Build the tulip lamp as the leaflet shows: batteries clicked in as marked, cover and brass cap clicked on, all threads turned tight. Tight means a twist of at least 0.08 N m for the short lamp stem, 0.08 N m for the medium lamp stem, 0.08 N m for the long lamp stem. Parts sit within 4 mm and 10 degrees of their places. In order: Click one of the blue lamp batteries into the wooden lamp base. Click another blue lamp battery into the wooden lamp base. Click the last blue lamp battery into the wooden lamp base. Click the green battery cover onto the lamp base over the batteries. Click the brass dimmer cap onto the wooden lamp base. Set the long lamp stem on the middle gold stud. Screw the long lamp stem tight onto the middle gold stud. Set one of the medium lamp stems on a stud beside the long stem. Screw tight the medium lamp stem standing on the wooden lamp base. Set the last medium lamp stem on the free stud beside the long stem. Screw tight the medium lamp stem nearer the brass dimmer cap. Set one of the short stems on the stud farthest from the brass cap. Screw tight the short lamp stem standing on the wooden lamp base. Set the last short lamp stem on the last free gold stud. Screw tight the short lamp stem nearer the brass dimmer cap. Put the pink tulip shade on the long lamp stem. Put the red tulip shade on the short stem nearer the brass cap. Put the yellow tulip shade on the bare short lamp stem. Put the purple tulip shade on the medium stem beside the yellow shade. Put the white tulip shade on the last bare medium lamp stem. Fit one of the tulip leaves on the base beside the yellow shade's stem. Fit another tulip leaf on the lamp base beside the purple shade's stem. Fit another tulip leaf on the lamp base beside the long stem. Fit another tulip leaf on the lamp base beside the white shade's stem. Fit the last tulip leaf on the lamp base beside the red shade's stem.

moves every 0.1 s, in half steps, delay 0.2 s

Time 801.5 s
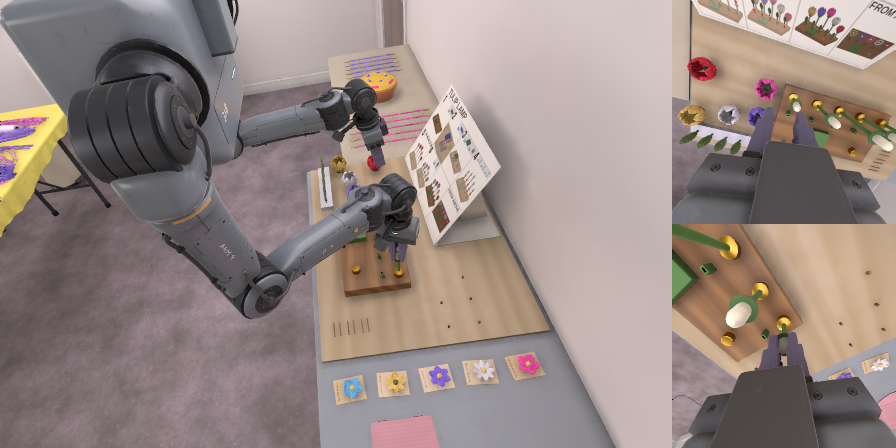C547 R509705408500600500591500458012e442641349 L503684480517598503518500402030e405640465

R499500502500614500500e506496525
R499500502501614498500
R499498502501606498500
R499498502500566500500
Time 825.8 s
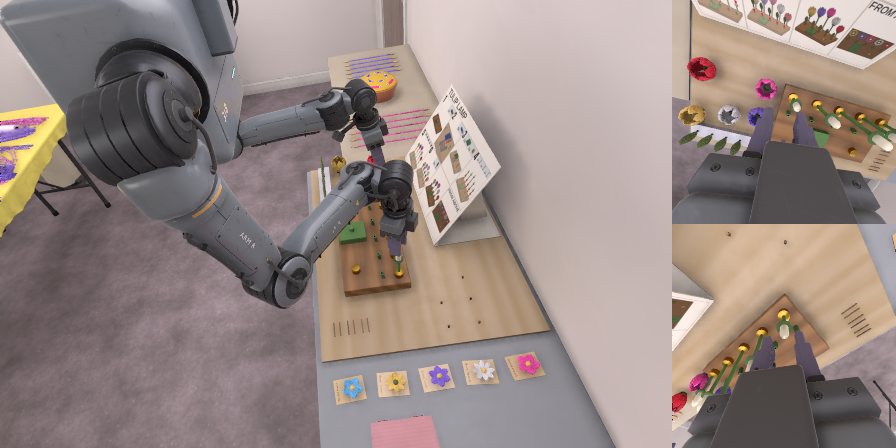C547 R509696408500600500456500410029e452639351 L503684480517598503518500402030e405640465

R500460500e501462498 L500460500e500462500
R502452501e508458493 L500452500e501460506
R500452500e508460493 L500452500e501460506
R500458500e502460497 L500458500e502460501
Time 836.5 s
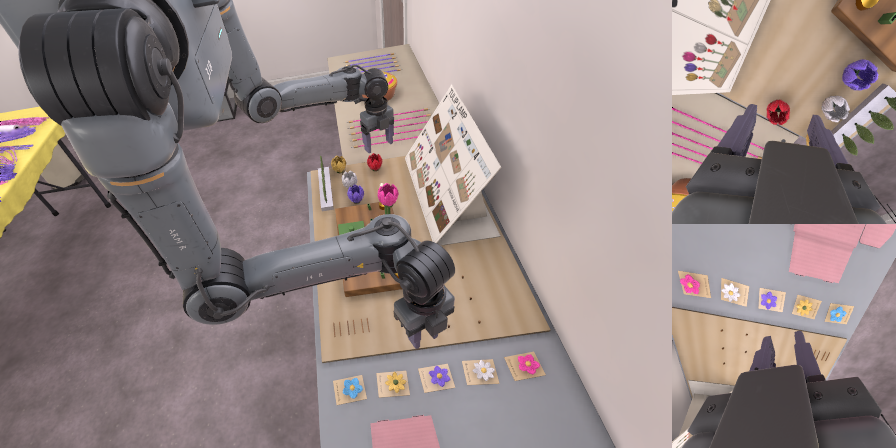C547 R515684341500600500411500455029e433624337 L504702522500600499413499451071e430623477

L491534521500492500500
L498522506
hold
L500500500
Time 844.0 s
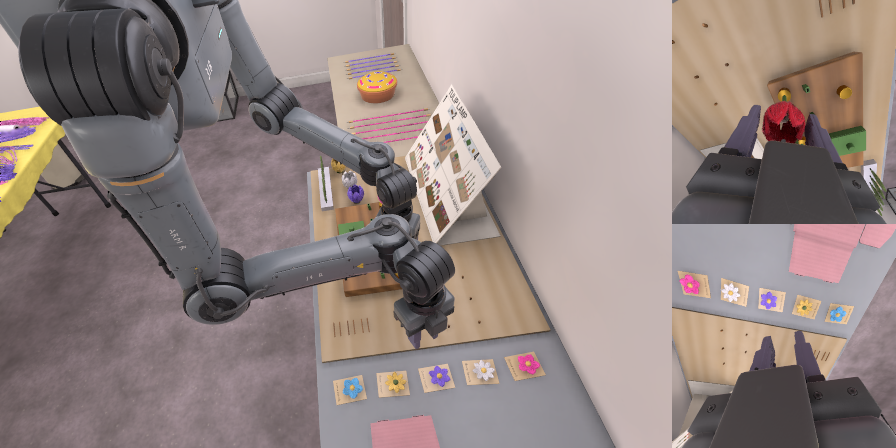C547 R515684341500600500411500455029e434624337 L509701407500600500409500542062e443622461

L498476499
L500454500500498500500
L496432502500490500500
L484424511500482500510
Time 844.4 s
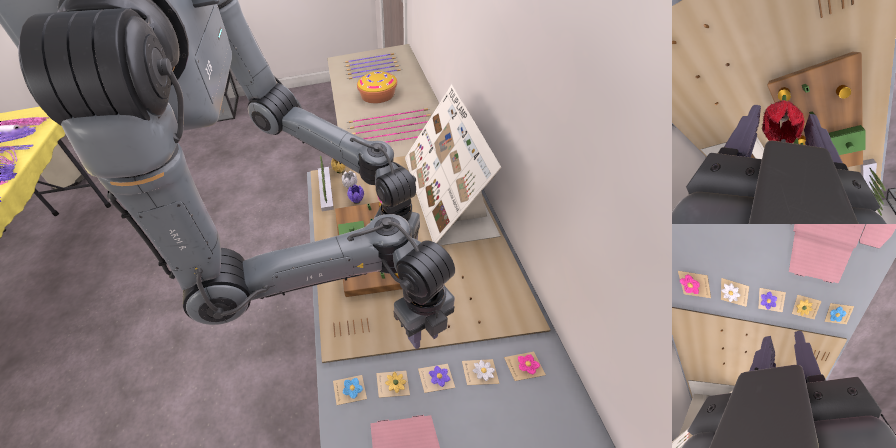C547 R515684341500600500411500455029e434624337 L509697407500600500409500542062e441622460

L450450535500470500500
L415484561500458503500
L397500575500452503500
L395502573500452500500
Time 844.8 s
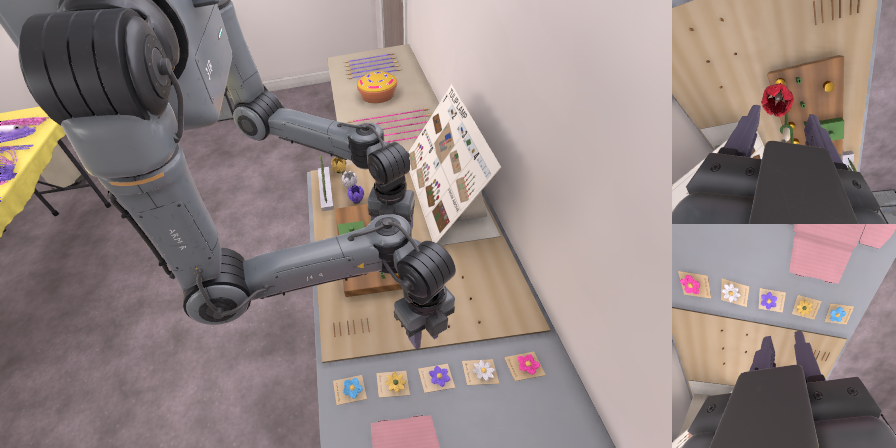C547 R515684341500600500411500455029e434624337 L505685410501600499404501529069e431624460

L398502570500454500500
L398502573502454501500
L398502573502452501500
L399500571500452500500
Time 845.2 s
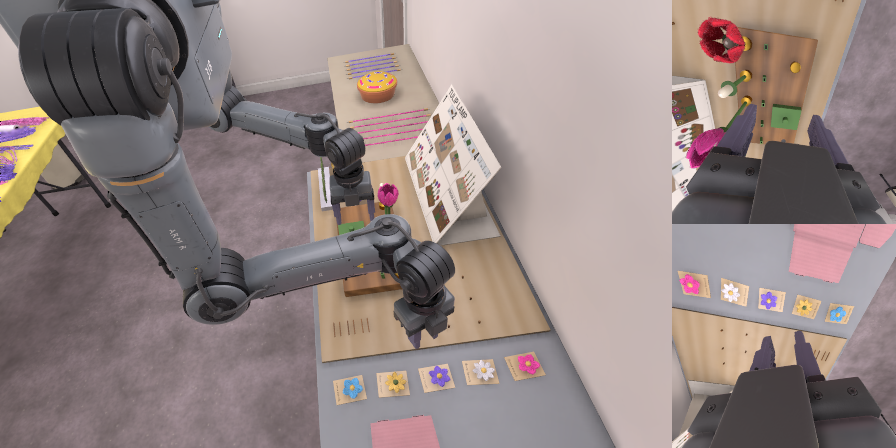C547 R515684341500600500411500455029e434624337 L479685429500600499401500488072e400620477

L399500571500454500500
L404504575500454500500
L420510587500450500500e400428506
L441514599500446500500e398440436
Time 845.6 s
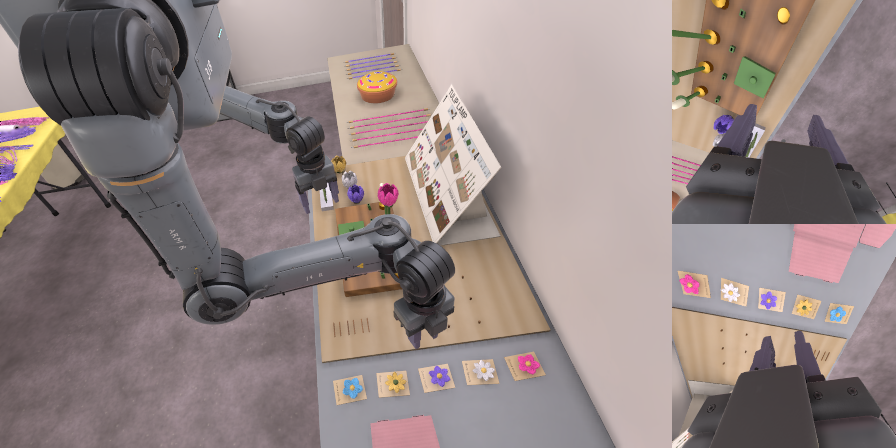C547 R515684341500600500411500455029e434624337 L456685445500600500412500453072e379606492

L477522606502448501500e435476384
L508528615502450501500e492518357
L526532616500452500500e543546359
L533534614500452500500e580560390
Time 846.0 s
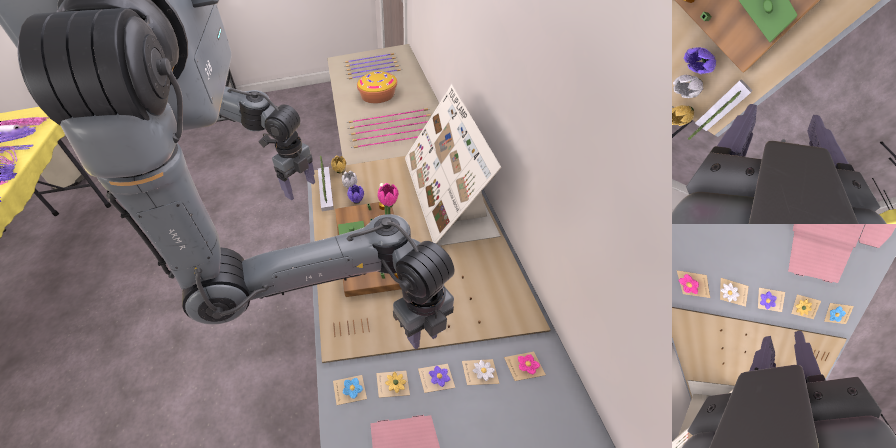C547 R514684341500600500411500455029e433624337 L446688464500600500433500425072e364599477

L539534611502454501500e601564434
L543534611502454501500e605562475
L543534611500454500500e602552508
L544534613500454500500
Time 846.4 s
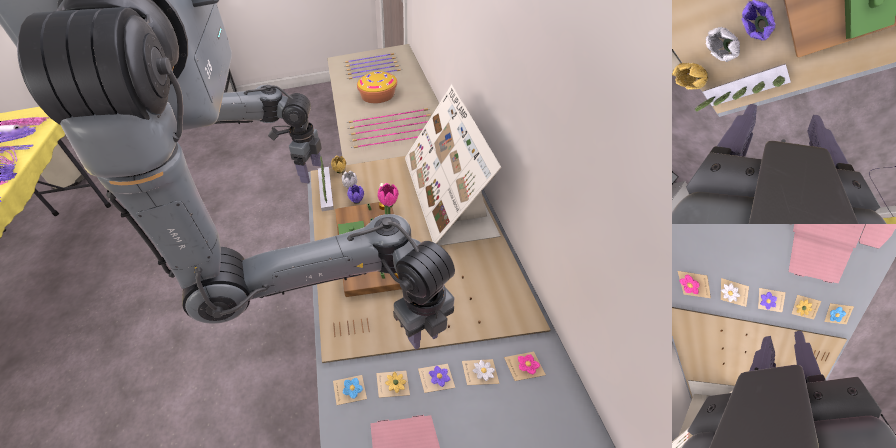C547 R515684341500600500411500455029e433624337 L453696493500600500469500405072e385614451

L544532613502454501500
L544532613502454501500
L540530602500460500500
L534526587501466498500
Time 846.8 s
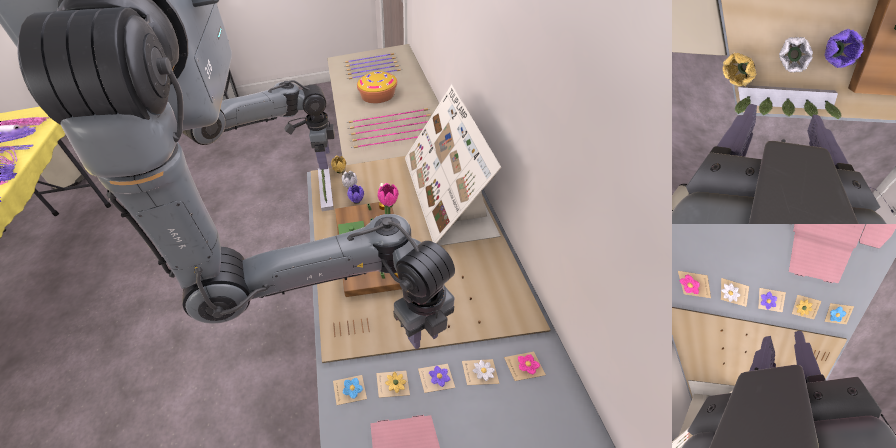C547 R515684341500600500411500455029e433624337 L462704518500600500505500400072e405622461

L521524554503478500500
L509526525502490501500
L504518505
hold
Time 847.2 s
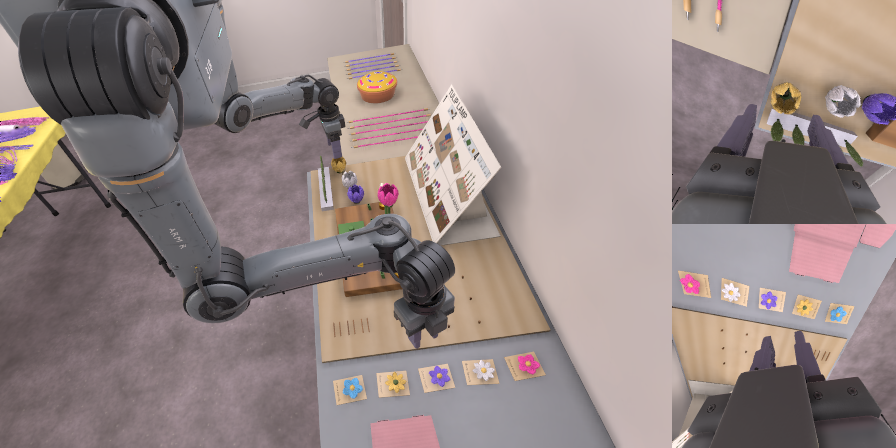C547 R515684341500600500411500455029e433624337 L468710534500600500527500404072e414623472

hold
hold
hold
hold
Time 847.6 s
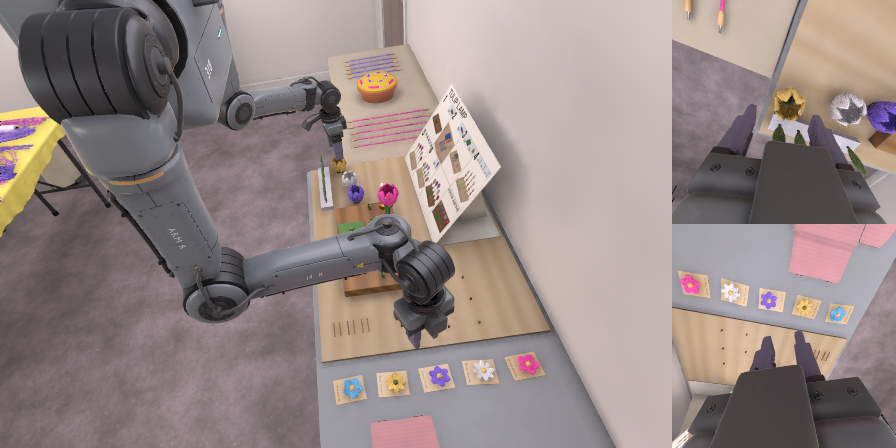C547 R515684341500600500411500455029e433624337 L468711534500600500528500404072e414623472

hold
L501502498
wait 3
L503518492500502500500
L504540485500506500500
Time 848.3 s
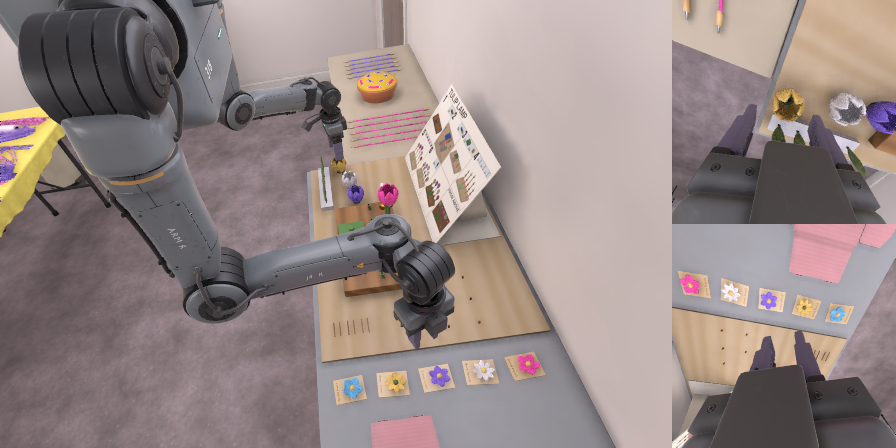C547 R515684341500600500411500455029e433624337 L468712534500600500527500404072e414623472

L500552490
L498552499
L502542501
L503528500
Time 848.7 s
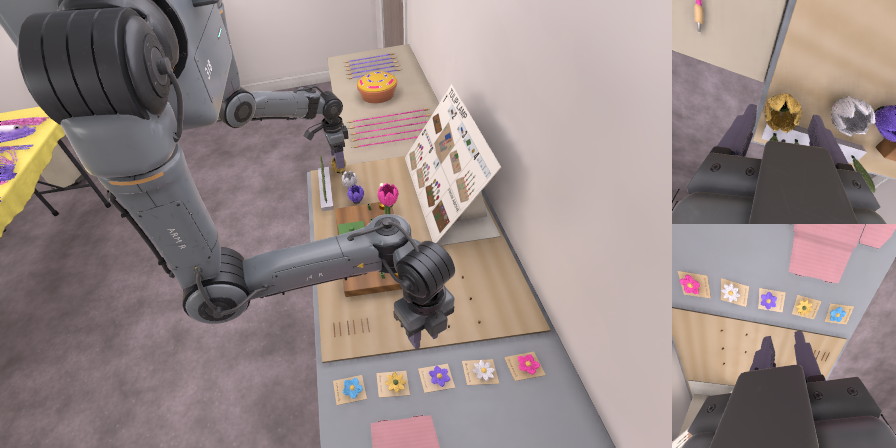C547 R514684341500600500411500455029e433624337 L468721532500600500525500403072e414623475

L501514498
hold
hold
L500500500500500500474
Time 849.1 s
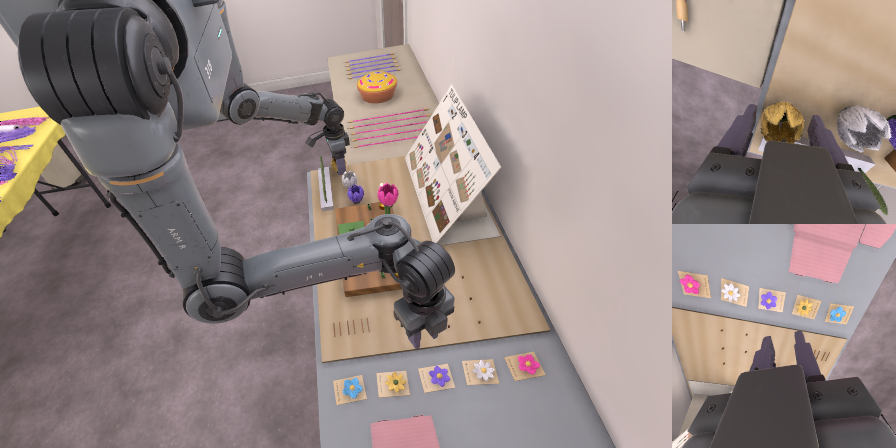C547 R515684341500600500411500455029e433624337 L469726532500600500525500403072e416623478

hold
hold
hold
hold
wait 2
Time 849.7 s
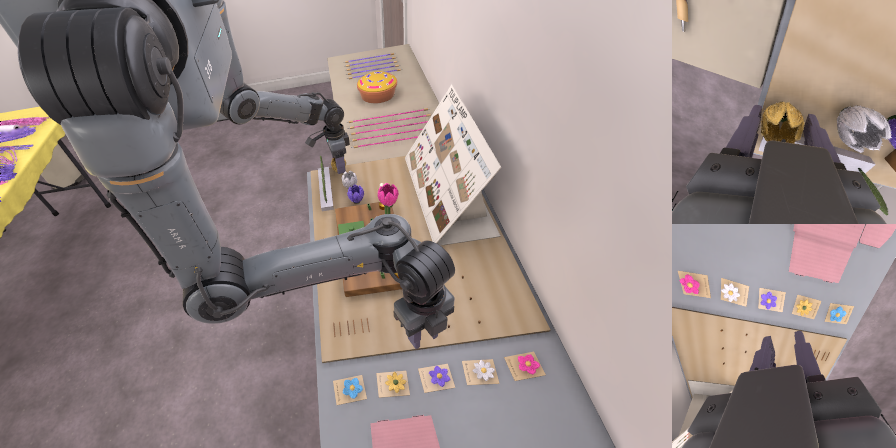C547 R515684341500600500411500455029e433624337 L469726532500600500525500403052e416623478

hold
L501478498
L503452492500504500500
L517436468500522500500
L534428443500540500500
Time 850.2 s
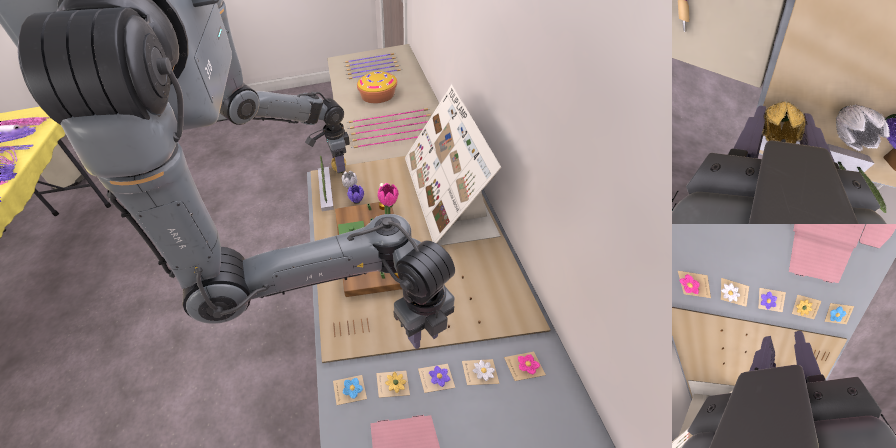C547 R515684341500600500411500455029e433624337 L469722532500600500524500403049e414623476

R501500498 L543422427500548500500
L547418423498552499500
L549422417497556500500
L553428412499556502500
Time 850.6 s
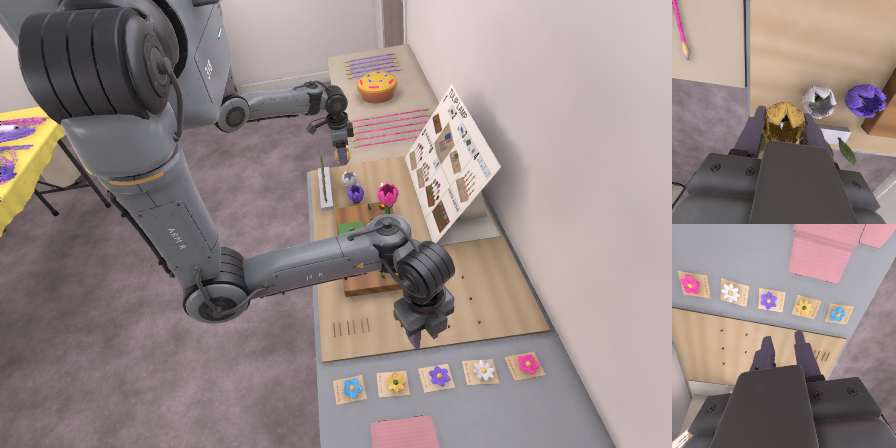C547 R515684341500600500411500455029e434624337 L477706519500600501495501400049e409623467

L558440406500558500500
L560456402500558500500
L561476398500556500500
L562490396498554499500
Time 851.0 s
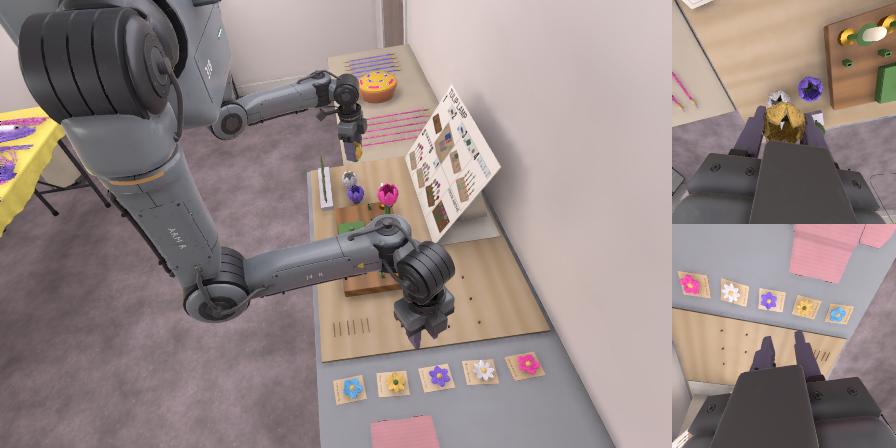C547 R515684341500600500411500455029e434624337 L487692502500600500458500409049e411623462

L555498406497548500500
L547502423499538502500
L529512452500524500500
L513520480498510499500
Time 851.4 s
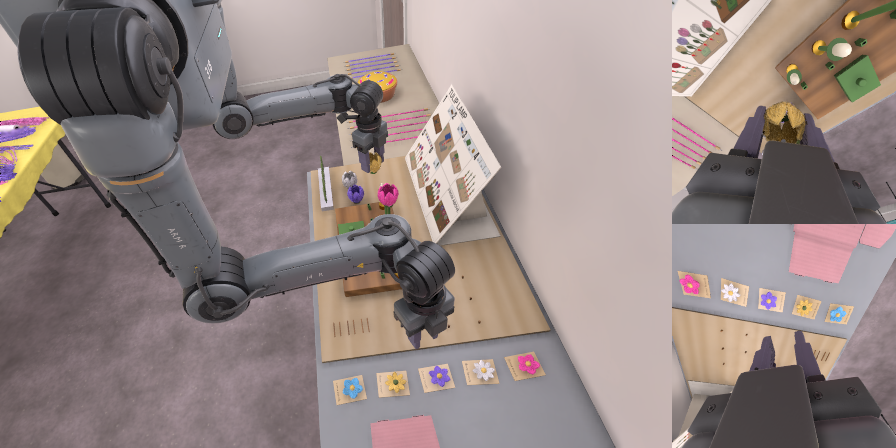C547 R515684341500600500411500455029e433624337 L500689480500600500425500434049e416624464

L501514496
L501504498500500500500
hold
hold
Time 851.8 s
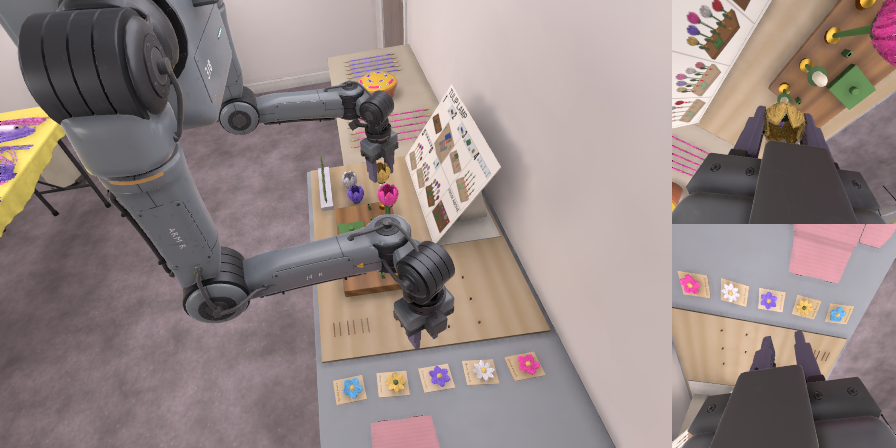C547 R515684341500600500411500455029e433624338 L504692473500600500418500443049e419624469

hold
hold
L500510500498502499500
L497520500
L497522500500502500500
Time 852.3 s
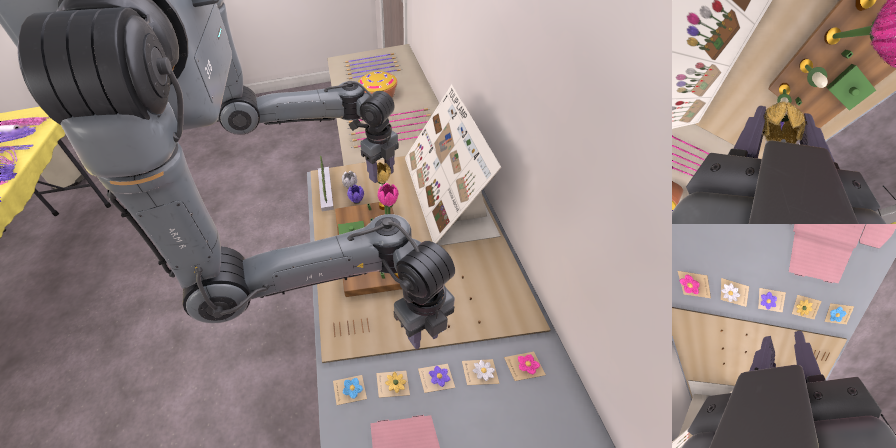C547 R515684341500600500411500455029e433624338 L504692473500600500418500443049e419624469

L500520500
L503520500
L499522502
L498520499
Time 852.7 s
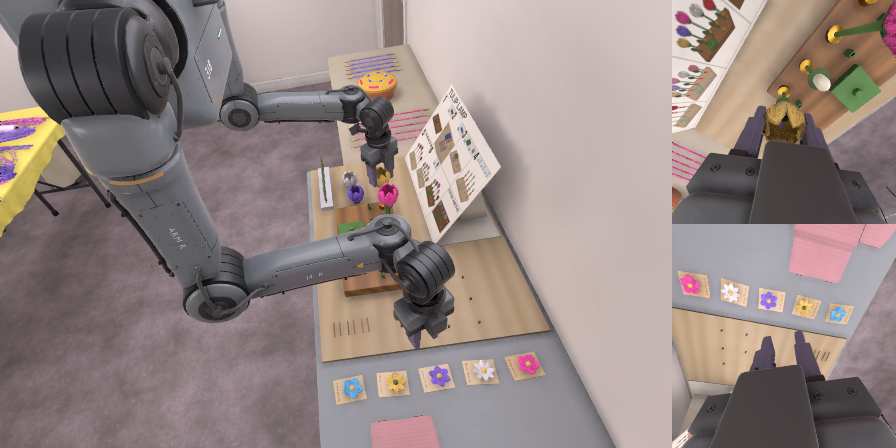C547 R515684341500600500411500455029e433624338 L504696473500600500417500444049e419624472

L499516502
L500508500
hold
hold
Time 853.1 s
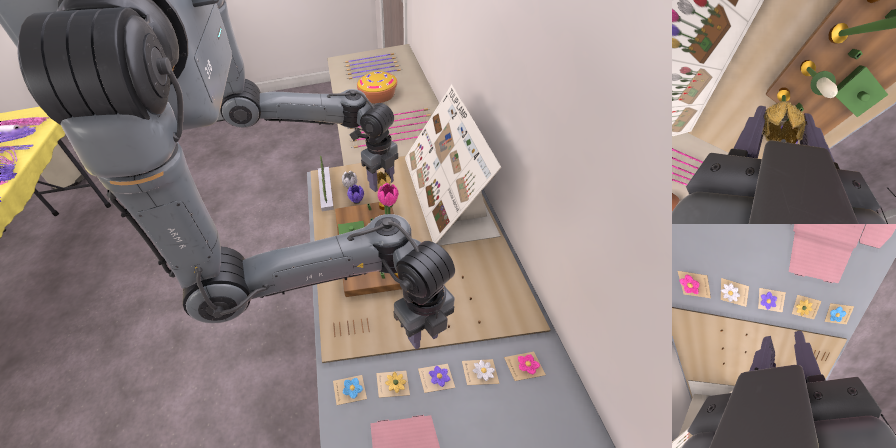C547 R515684341500600500411500455029e433624338 L504701473500600500417500444049e420623476

hold
L500500500500500500513
hold
hold
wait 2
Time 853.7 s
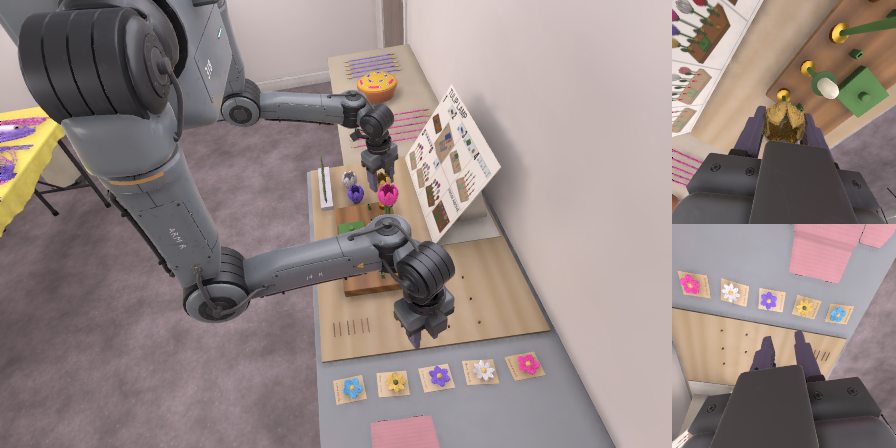C547 R515684341500600500411500455029e433624338 L504701473500600500417500444049e420623476

hold
L500498500
L500482500
L499464502
L487452510
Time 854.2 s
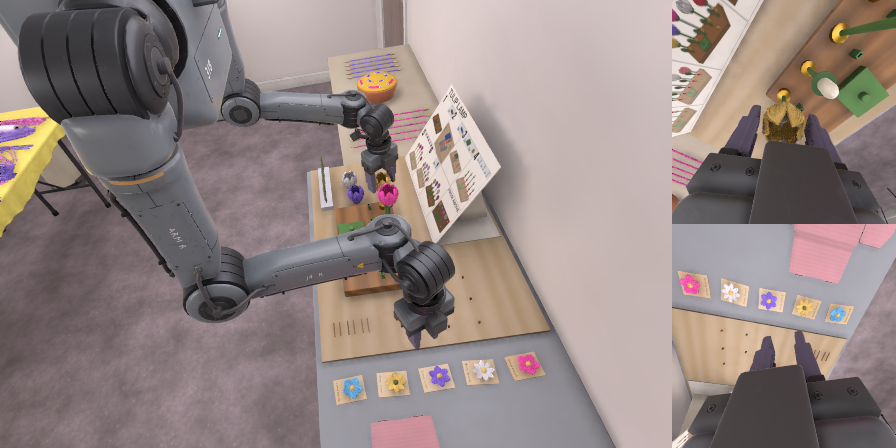C547 R515684341500600500411500455029e433624338 L504700473500600500417500444062e420623475

L473452525
L449480544
L432516559500502500510
L435550558
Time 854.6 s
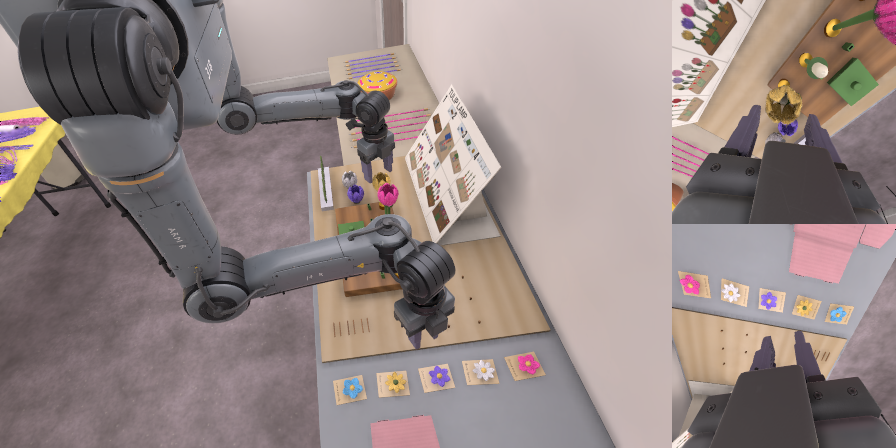C547 R515684341500600500411500455029e433624338 L501691476501600500417500444062e416624468

L447570550502502501500
L459570537
L466560527
L482544514
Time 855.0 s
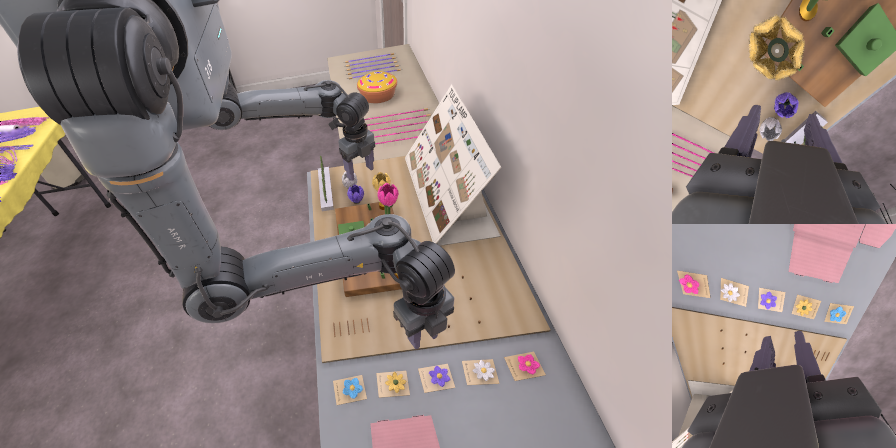C547 R515684341500600500411500455029e433624338 L486703489500600500416500445067e405621479

L494530505
L500514500
hold
L500500500
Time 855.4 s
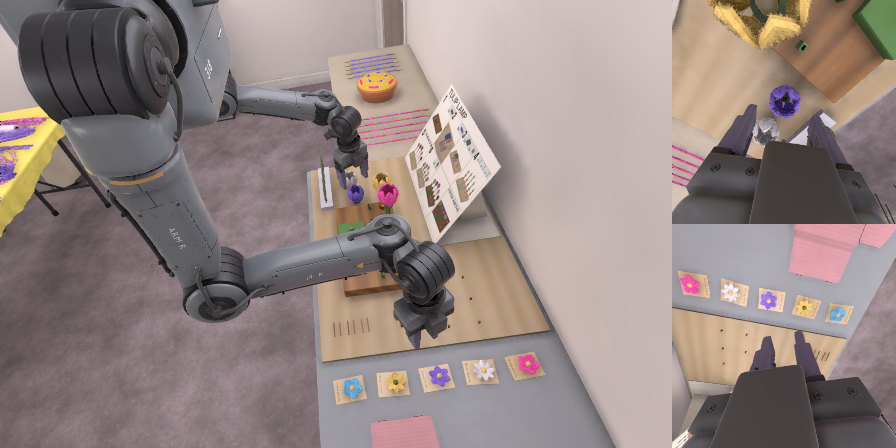C547 R515684341500600500411500455029e433624338 L483711491500600500417500445072e404620484

hold
L500504500
L502520497
L502540494500496500500
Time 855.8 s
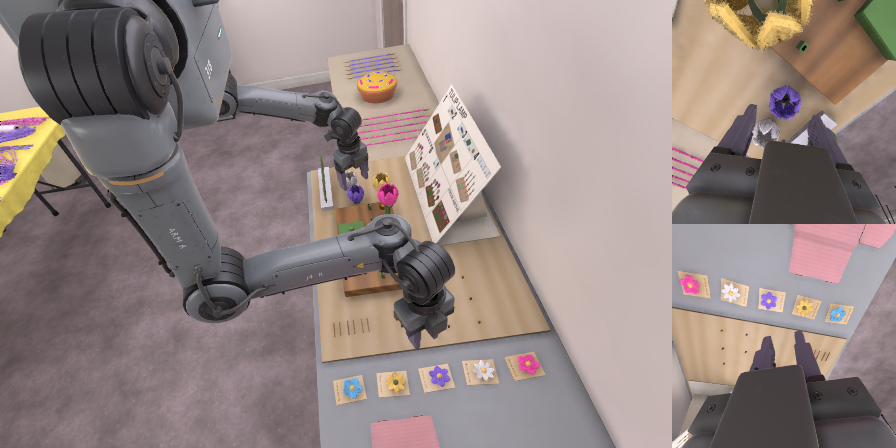C547 R515684341500600500411500455029e433624338 L483712491500600500416500445072e404619484

L502550494
L500552497
L499542502
L502528501
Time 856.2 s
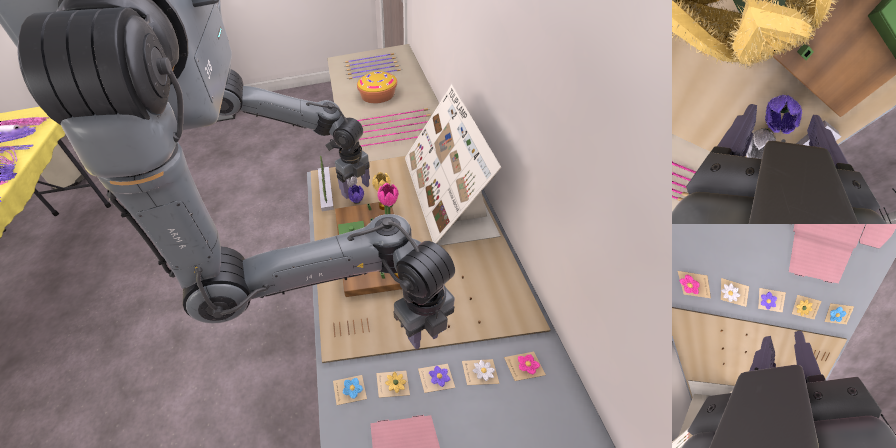C547 R515684341500600500411500455029e433624338 L483721490500600500417500444072e407620486

L500514500
hold
hold
L500500500500500500475
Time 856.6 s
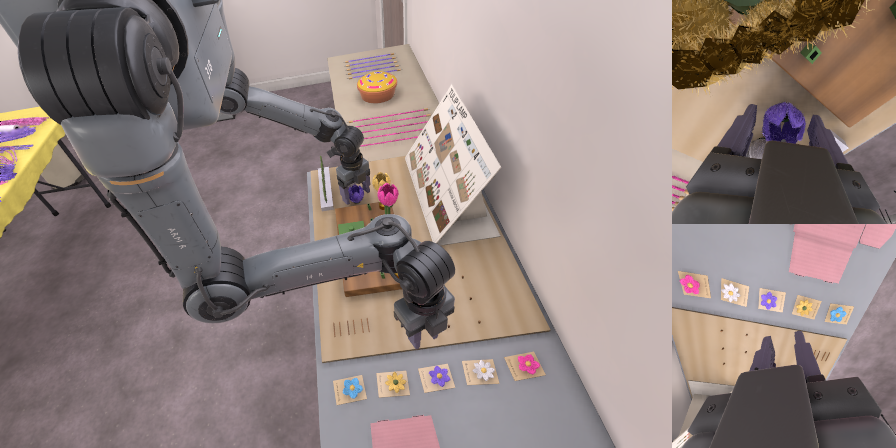C547 R515684341500600500411500455029e433624338 L483726491500600500417500444072e411620487

hold
hold
hold
hold
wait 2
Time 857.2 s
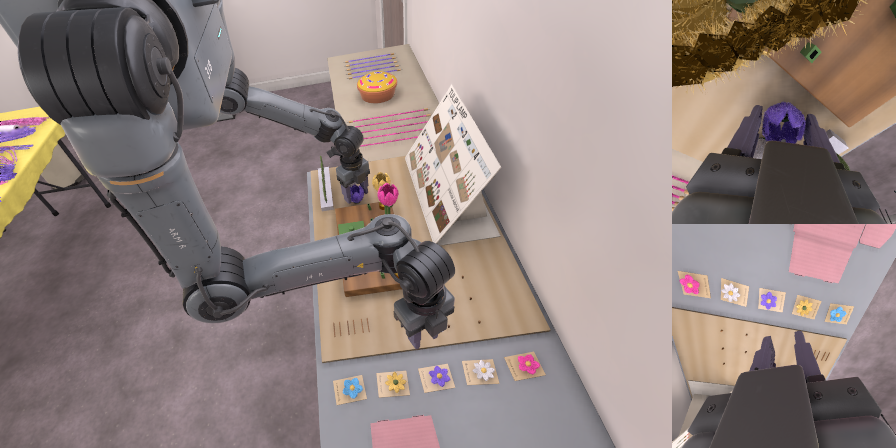C547 R515684341500600500411500455029e433624338 L483726491500600500417500444050e410620487

hold
L501476498500500500497
L504450495e474500485
L511424483
L520402467
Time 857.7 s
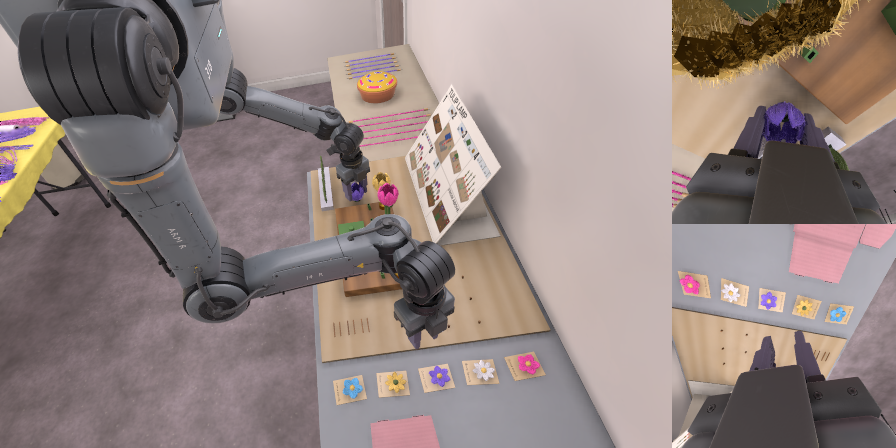C547 R515684341500600500411500455029e433624338 L483722490500600500417500444049e409620487

L526390460
L529388456
L529388456
L531392453
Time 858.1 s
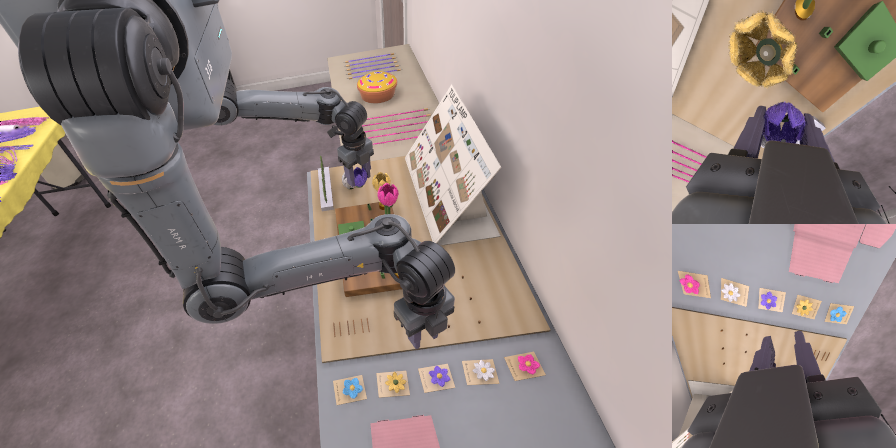C547 R515684341500600500411500455029e433624337 L488697482500600500417500444049e406622472

L542414436
L554444418
L558482416
L550510425
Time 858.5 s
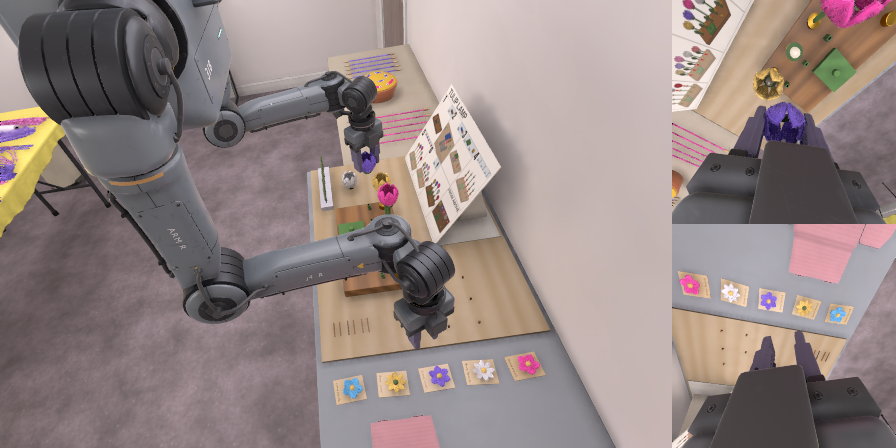C547 R515684341500600500411500455029e433624337 L496680470500600500417500444049e412623455

L531524453
L514528478
L503518492498498499500
hold
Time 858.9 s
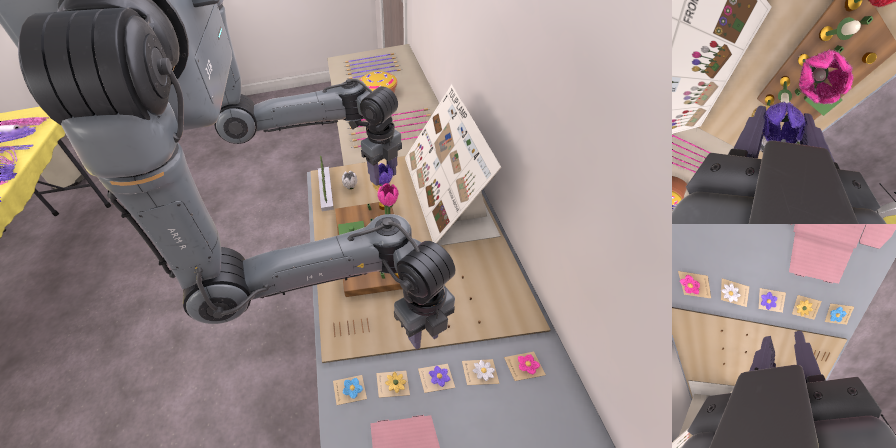C547 R515684341500600500411500455029e433624337 L505682457500600501417500444048e420624460

hold
hold
L500510500500498500500
L500520500
L500522500500498500500
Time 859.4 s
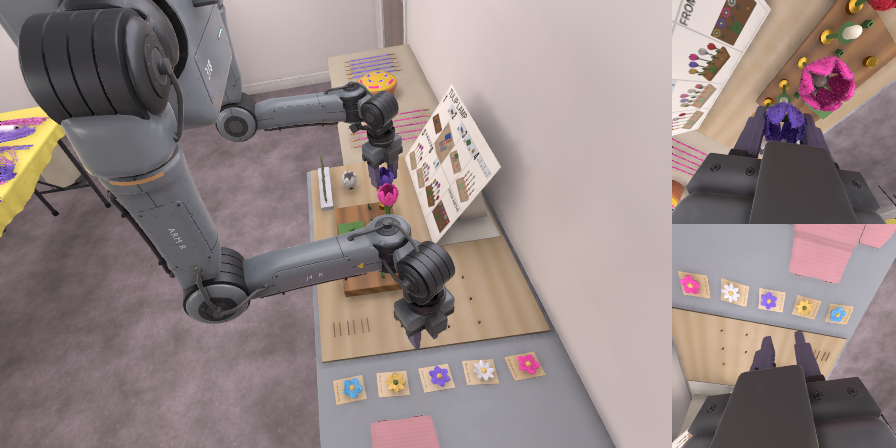C547 R515684341500600500411500455029e433624337 L505683456500600500418500443048e420624462

L500522500
L500522500
L500520500
L500518500
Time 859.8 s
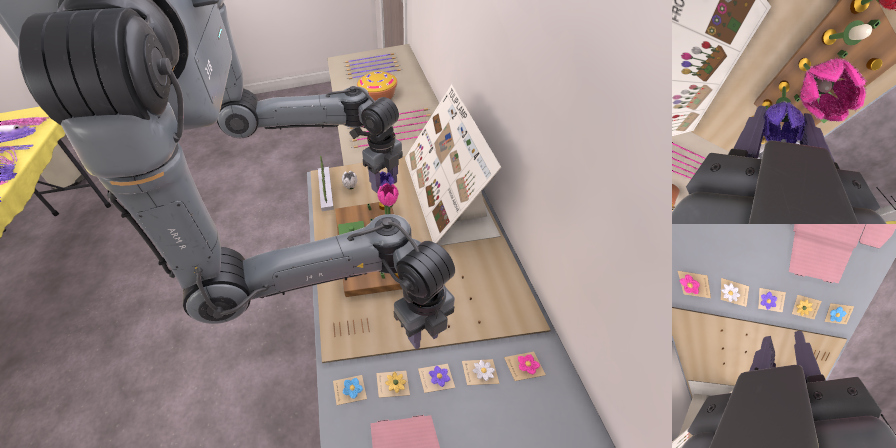C547 R515684341500600500411500455029e433624337 L505688456500600500419500442048e420624465

L500518500
hold
L500502500
hold
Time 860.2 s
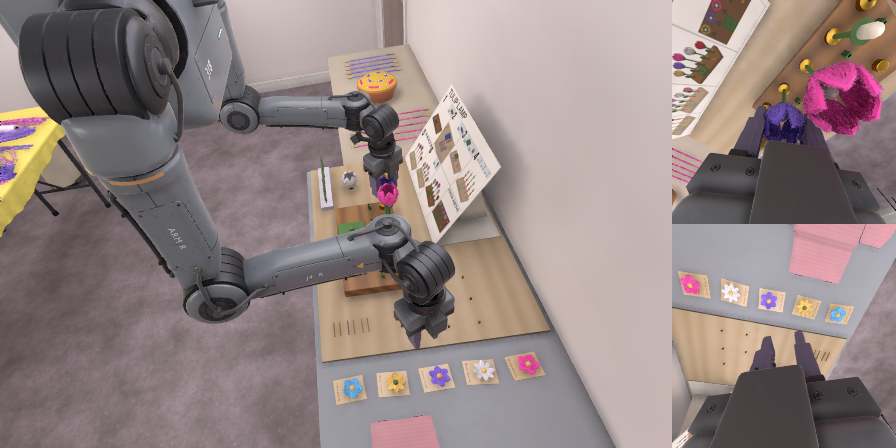C547 R515684341500600500411500455029e433624337 L505692456500600500419500442048e421624469

hold
L500502500500500500513
hold
hold
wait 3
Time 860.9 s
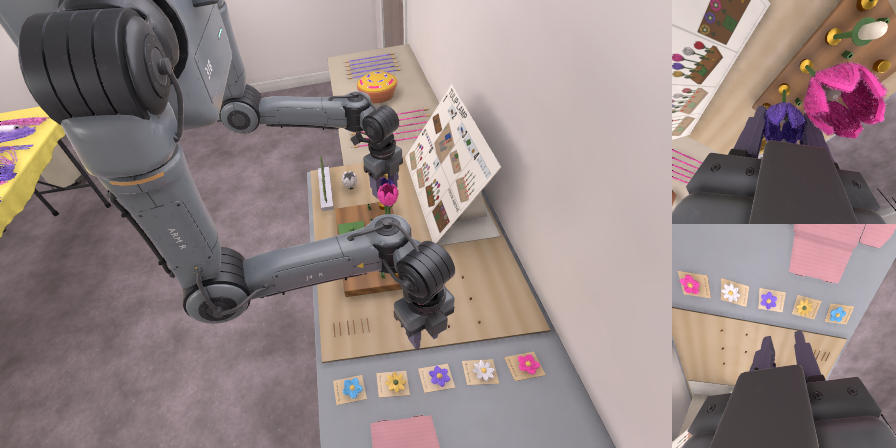C547 R515684341500600500411500455029e433624337 L505693456500600500419500442060e421624470

L500488500
L500468500
L494454511500496500500
L483448532499490502500
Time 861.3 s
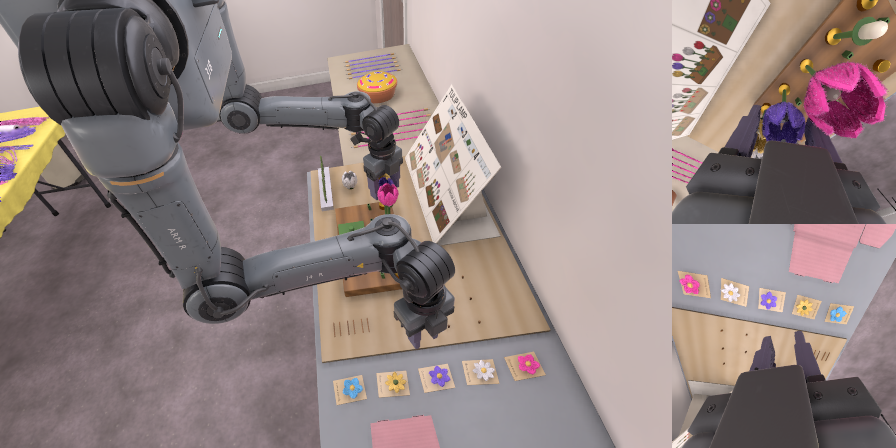C547 R515684341500600500411500455029e433624337 L505691457500600500419500442061e420624467

L468460561499484502500
L454486586500476500500
L447508601502472501510
L448522604502470501500
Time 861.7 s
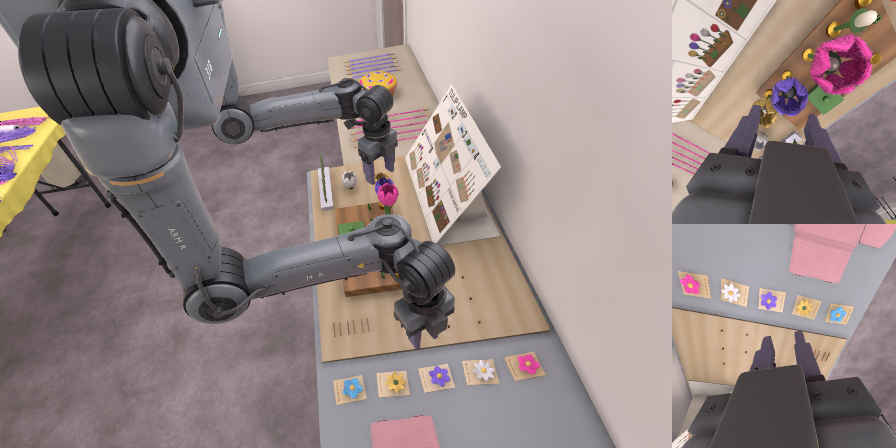C547 R515684341500600500411500455029e433624337 L502682464500600499423499436061e416624457

L452540595500470500500
L454558589501470498500
L456568583503470500500
L459574579502470501500
